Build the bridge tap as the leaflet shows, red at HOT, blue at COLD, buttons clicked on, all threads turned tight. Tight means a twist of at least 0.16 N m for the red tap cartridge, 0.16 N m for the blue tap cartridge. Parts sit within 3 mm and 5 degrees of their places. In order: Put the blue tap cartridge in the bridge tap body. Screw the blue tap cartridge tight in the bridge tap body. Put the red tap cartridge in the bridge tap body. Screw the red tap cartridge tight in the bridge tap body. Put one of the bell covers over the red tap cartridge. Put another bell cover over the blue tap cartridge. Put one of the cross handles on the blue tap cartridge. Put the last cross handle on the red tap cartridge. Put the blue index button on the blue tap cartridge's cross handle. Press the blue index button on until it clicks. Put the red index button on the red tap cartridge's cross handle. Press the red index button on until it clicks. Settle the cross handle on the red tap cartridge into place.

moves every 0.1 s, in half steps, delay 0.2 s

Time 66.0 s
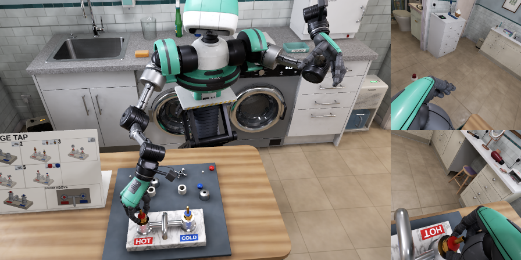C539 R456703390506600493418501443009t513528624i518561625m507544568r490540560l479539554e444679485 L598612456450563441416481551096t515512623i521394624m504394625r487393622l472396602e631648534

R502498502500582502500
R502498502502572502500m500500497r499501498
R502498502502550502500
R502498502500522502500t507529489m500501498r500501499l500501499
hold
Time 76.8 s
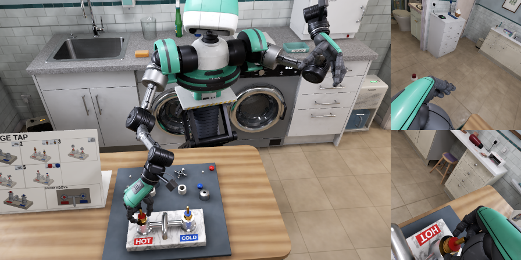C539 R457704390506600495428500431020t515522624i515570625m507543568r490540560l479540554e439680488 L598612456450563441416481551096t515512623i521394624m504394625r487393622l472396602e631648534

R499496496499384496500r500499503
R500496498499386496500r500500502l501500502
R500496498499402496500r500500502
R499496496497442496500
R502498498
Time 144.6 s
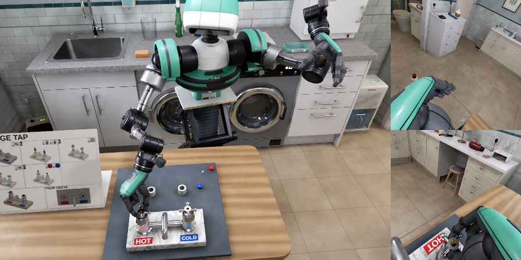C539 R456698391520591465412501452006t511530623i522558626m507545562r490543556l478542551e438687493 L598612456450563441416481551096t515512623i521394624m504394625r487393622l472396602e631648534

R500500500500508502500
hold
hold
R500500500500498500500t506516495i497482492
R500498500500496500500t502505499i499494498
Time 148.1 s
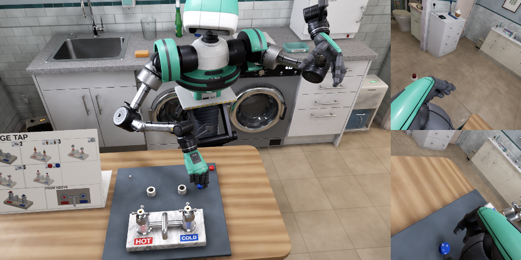C539 R505720440501600500547500412023t515520624i515573625m506543574r490540566l479539559e426693509 L598612456450563441416481551096t515512623i521394624m504394625r487393622l472396602e631648534

R500520500t500503500i500496500
R500508500t500504500i500496500
Ri500496500
Rt500504500i500496500
Rt500504500i500495500
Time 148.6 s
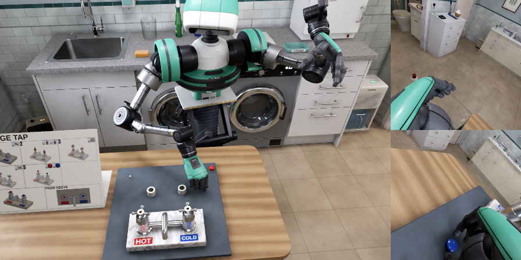C539 R505724440501600500547499412016t515524624i515569625m506543574r490540566l479539559e426694510 L598612456450563441416481551096t515512623i521394624m504394625r487393622l472396602e631648534

Rt500504500i500494500
Rt500504500i501494500
Rt500504500i501492499
Rt500504500i501491499
Rt500504500i501491499
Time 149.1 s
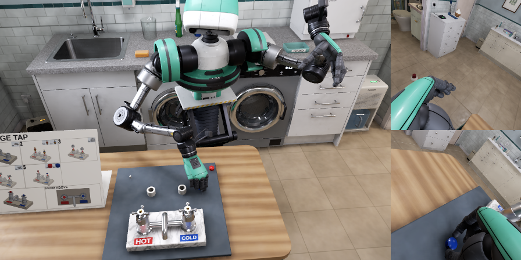C539 R505724440501600499547499412009t515530624i515567626m506543574r490540566l479539559e426694510 L598612456450563441416481551096t515512623i521394624m504394625r487393622l472396602e631648534

R498502502t499500500i500496499
Rt500506498i501490497m500501499r500500499l500500499
Rt501512496i502485495m500500497r500500497l501500497
Rt502516494i503483494
Rt502515495m500500497r500500497l501501497
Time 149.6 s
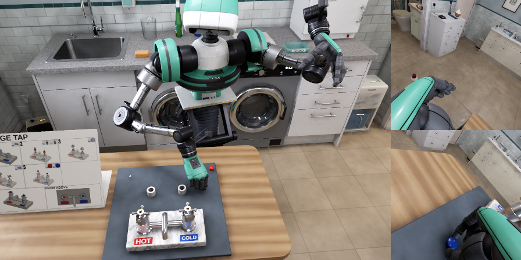C539 R505724440501600500547499412006t515532624i515563626m506544572r490540565l479539558e426694510 L598612456450563441416481551096t515512623i521394624m504394625r487393622l472396602e631648534

R500498502t502515495m500500497r500500497l501501497
R500488502m500500497
R499468496500506500500m500500497r500500497l500500498
R496438482500520500500
R490420467500538500500m500500497r500501497l500500498
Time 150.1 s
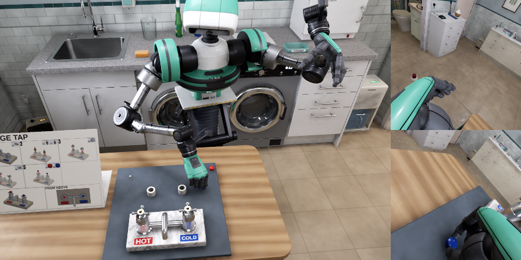C539 R505722440501600500545499411005t515532624i516562625m506544568r490540561l479540554e426694509 L598612456450563441416481551096t515512623i521394624m504394625r487393622l472396602e631648534

R485418446500556500500
R481426432500566502500m500500497r500501498l500501498
R482430426500570502500
R482434426500570502500m500501498r500501498l500501499
R480438426500570500500
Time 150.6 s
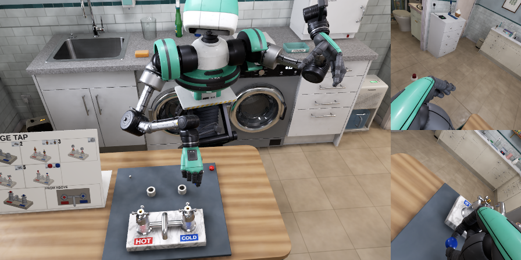C539 R501702426501600500498500400006t515532624i516562625m506544564r490541558l478541551e439691496 L598612456450563441416481551096t515512623i521394624m504394625r487393622l472396602e631648534

R478442422500568500500
R477450414500568502500i502484495r499501499l500501500
R476462410500560502500
R477484416498542502500
R482500436498522502500
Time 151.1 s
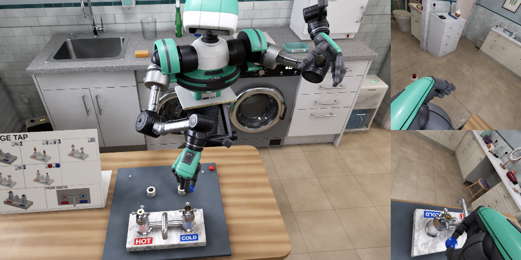C539 R496688404501600501442501419006t515532624i515563626m506545563r490542556l478542551e459678482 L598612456450563441416481551096t515512623i521394624m504394625r487393622l472396602e631648534

R489504465498510500500
R497502490498502500500
hold
hold
hold
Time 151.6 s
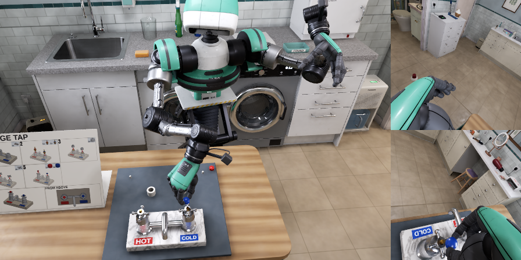C539 R493688396501600500433501425006t515532624i515563626m506545563r489543556l478542551e464673479 L598612456450563441416481551096t515512623i521394624m504394625r487393622l472396602e631648534

hold
hold
R507508489
R512516482
R510512487
hold
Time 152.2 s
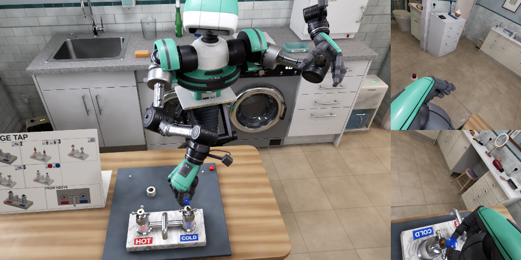C539 R494690394501600500434500425006t515532624i515563626m506545563r489543556l478542551e465673478 L598612456450563441416481551096t515512623i521394624m504394625r487393622l472396602e631648534

hold
hold
R500500500
hold
R498504500
R496506501
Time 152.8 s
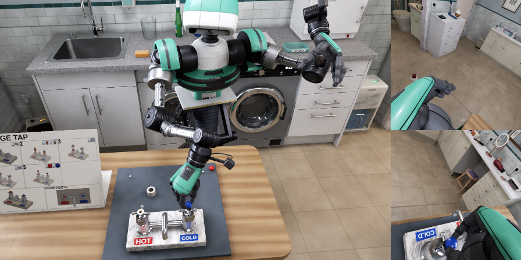C539 R495691393501600500434500425006t515532624i515563626m506545563r489543556l478542551e466672478 L598612456450563441416481551096t515512623i521394624m504394625r487393622l472396602e631648534

R494508501
R494506501
R498506500
R502506500
R502508500
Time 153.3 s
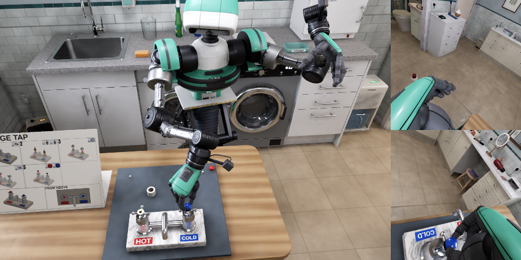C539 R494692393501600500434500425006t515532624i515562626m506545563r489543556l478542551e465673479 L598612456450563441416481551096t515512623i521394624m504394625r487393622l472396602e631648534

R502508500
hold
hold
hold
Rt500508498i501491498
